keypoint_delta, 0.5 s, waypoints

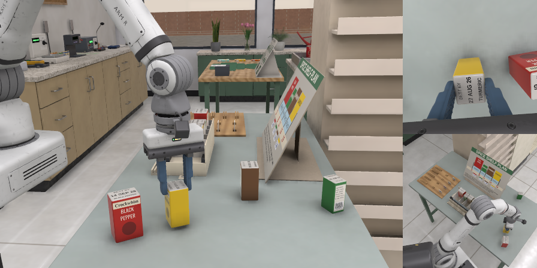R -59 329 706, 0 100 0, -94 1 -35, 39. Base. Camera 418, -1 30 95, 100 2 0

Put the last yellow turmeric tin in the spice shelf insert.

R472427666510495482523502512 B500500500
